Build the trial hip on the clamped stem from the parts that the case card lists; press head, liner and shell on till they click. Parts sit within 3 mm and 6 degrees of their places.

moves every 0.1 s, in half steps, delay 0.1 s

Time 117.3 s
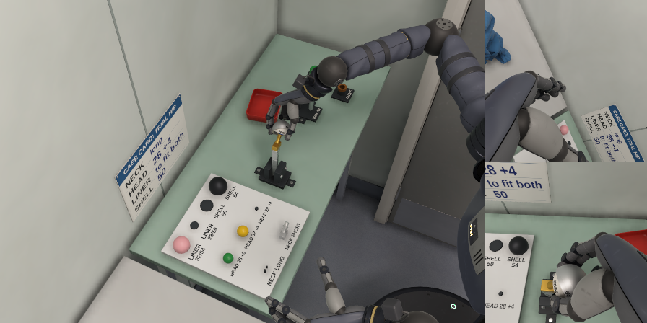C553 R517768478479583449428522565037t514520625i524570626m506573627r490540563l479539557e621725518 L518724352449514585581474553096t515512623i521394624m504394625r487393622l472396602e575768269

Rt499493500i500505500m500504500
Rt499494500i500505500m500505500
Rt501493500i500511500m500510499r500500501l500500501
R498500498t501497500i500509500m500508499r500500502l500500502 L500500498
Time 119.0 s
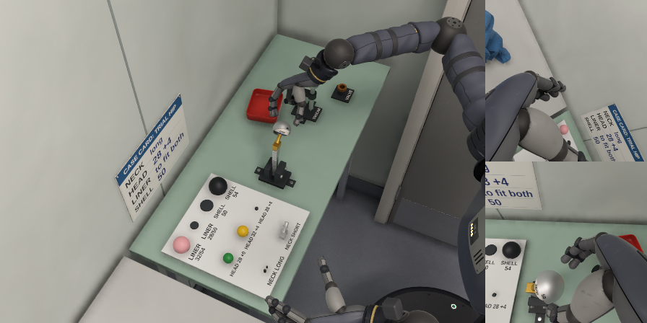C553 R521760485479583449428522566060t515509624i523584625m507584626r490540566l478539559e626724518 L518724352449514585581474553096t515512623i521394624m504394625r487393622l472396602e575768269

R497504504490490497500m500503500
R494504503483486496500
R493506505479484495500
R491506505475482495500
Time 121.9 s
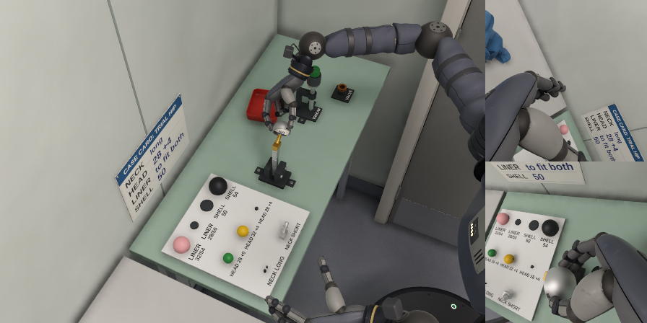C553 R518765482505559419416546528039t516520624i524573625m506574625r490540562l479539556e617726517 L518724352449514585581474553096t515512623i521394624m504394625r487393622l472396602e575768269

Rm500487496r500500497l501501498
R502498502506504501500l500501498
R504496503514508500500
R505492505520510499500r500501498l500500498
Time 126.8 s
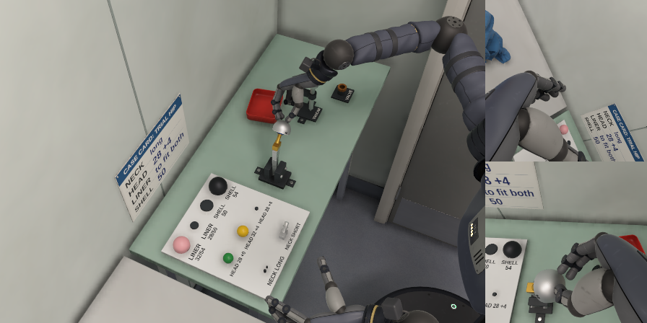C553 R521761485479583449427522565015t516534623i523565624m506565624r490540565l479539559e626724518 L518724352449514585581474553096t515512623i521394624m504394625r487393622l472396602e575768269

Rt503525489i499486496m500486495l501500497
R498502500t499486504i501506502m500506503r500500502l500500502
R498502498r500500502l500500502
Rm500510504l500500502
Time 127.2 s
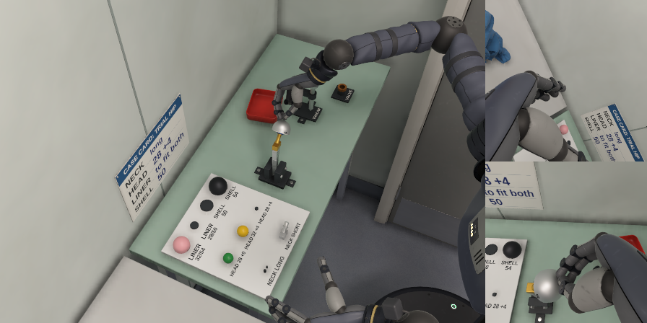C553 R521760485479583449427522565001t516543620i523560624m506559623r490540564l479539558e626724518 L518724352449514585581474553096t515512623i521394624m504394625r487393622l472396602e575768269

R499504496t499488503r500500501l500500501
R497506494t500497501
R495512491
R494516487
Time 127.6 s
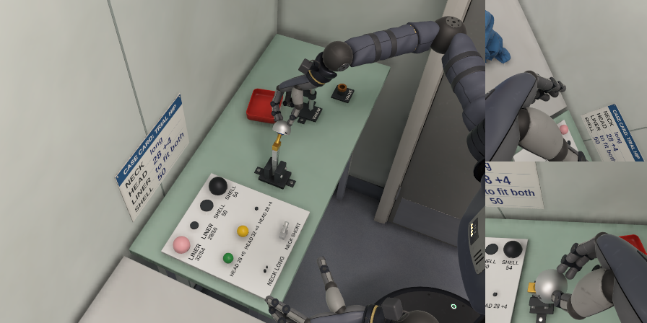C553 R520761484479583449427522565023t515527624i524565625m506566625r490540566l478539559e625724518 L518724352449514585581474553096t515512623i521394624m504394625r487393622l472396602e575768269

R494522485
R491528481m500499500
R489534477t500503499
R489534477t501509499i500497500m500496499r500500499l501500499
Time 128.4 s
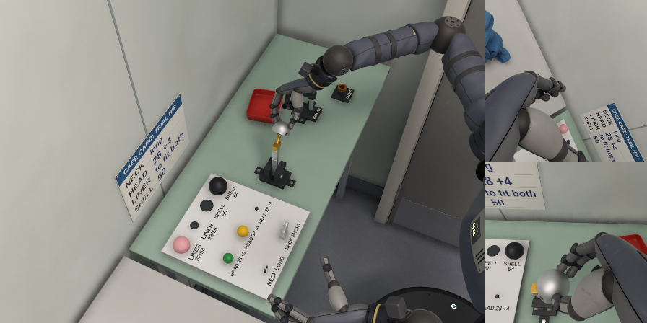C553 R520762483477583449428521566029t514524625i524567625m506568625r490540564l479539558e624724518 L519724352449514585581474553096t515512623i521394624m504394625r487393622l472396602e575768269

R494522485t501503500i500499500m500498500
R497512494t500499500i500501500m500501500
R503494510t501497500i500502500m500502500
R510472529t501496500i500503500m500503500
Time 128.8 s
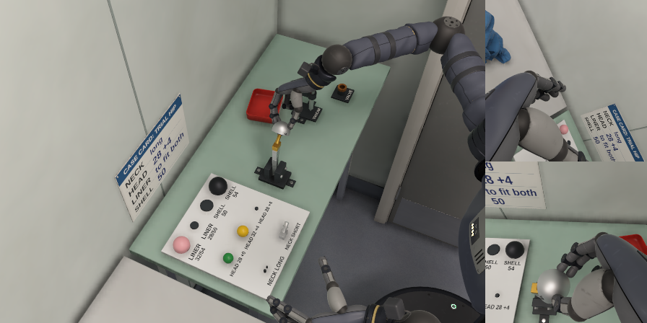C553 R520762483479583449427522565031t513523624i524568625m506569625r490540564l479539558e624724518 L518724352449514585581474553096t515512623i521394624m504394625r487393622l472396602e575768269

R509448551t501495500i500504500m500504500
R506436564t501490500i500512500m500511500r500500501l500500501 L503498504
R502440558t501483500i500519500m500519500r500500502
R496450547t501478500i500525500m500524500l500500502
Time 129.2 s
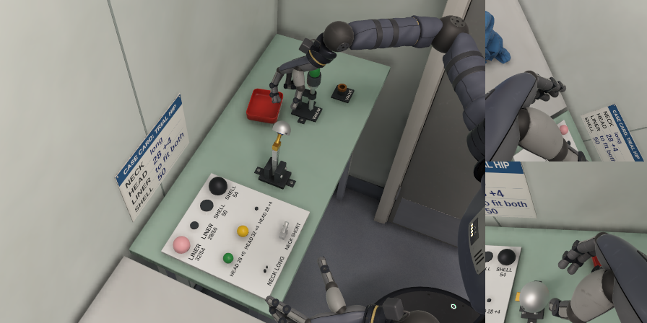C553 R521751494479583449427522565047t514515624i524577626m506577625r490540564l479539558e627723518 L518724352449514585581474553096t515512623i521394624m504394625r487393622l472396602e575768269

R496466531t500476498i500522500m500525500l500500501
R498478518
R499490508i500508498 L502500500
L502500498
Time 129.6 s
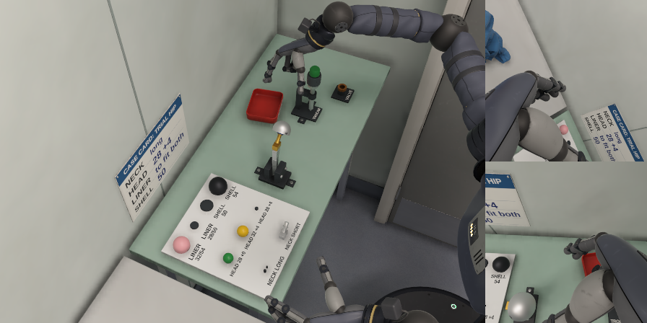C553 R520744500479583449427522565096t515489623i524603625m506605626r490540566l479539559e626722518 L518724352449514585581474553096t515512623i521394624m504394625r487393622l472396602e575768269

Rm500501500
Ri500504499 L500500500
hold
hold
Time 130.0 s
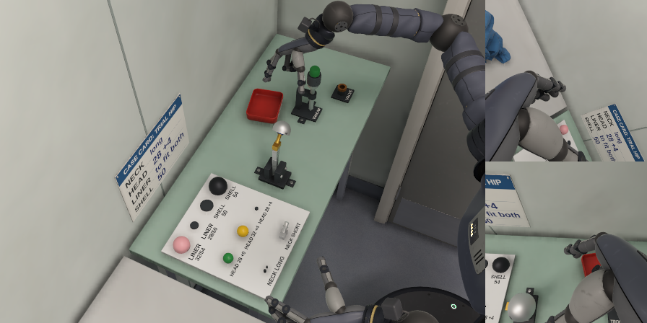C553 R520744500479583449427522565096t515488623i524603625m506606626r490540566l479539559e626722518 L518724352449514585581474553096t515512623i521394624m504394625r487393622l472396602e575768269

hold
hold
hold
hold
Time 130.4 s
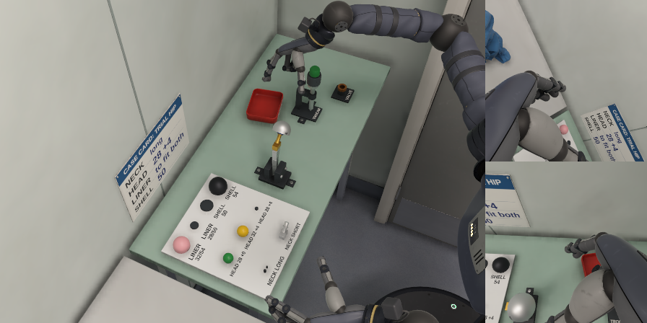C553 R520744500479583449427522565096t515488623i524605625m506606626r490540566l479539559e626722518 L518724352449514585581474553096t515512623i521394624m504394625r487393622l472396602e575768269

hold
hold
hold
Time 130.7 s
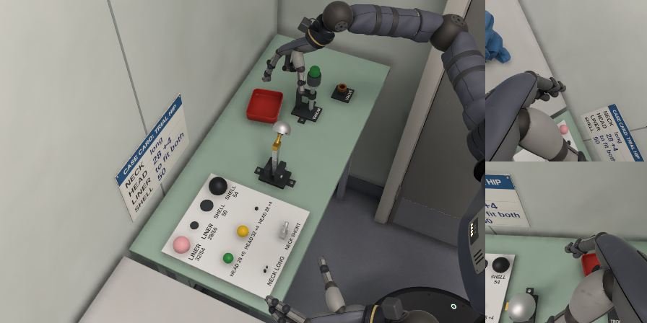C553 R520744500479583449427522565096t515488623i524605625m506606626r490540566l479539559e626722518 L518724352449514585581474553096t515512623i521394624m504394625r487393622l472396602e575768269

hold
hold
hold
hold
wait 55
done
